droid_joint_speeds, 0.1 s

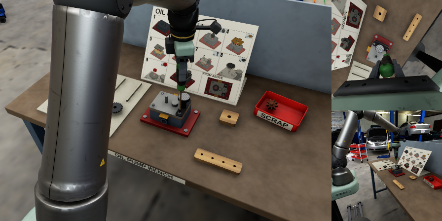R joints -5 24 -3 94 1 62 -120, 564 28 248, 0 0 -100, -85 -52 0, 33. Torso joints 587. Camera -47 -217 741, 64 31 -70, 43 -90 -1

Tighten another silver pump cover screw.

[0.05, 0.03, 0.07, 0.05, -0.03, -0.08, -0.35, 0.99, 0.000]
